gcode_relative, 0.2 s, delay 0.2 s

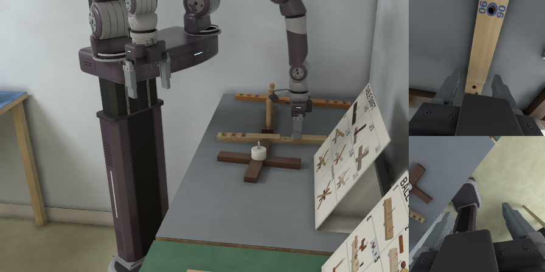R 291 -252 337, 0 0 -100, -10 -99 0, 94. L 377 322 39, 0 0 -100, 57 -82 0, 62. Base. Camera 1244 -1006 739, -64 64 -41, 72 69 -4

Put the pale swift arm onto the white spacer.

T2 G91 G1 X-0.3 Y0.0 Z-8.0
